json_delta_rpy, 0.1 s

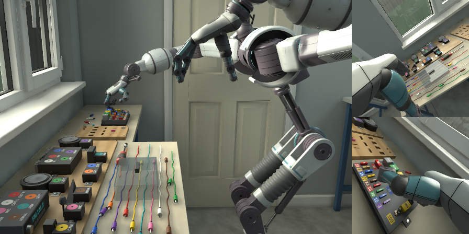R 797 -390 45, 2 2 -100, 85 52 3, 0, tips 116 60 78, 26 80 137, 9 54 93. L 362 582 369, 0 0 -100, -100 0 0, 119, tips 22 14 152, 30 -130 154, 6 -130 154. Base. Camera 446 1503 487, 0 -97 -25, -100 0 0

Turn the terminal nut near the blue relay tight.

{"right": {"position": {"x": -1.9, "y": 1.4, "z": 0.6}, "rotation": {"roll": -0.1, "pitch": 0.0, "yaw": -5.1}}}
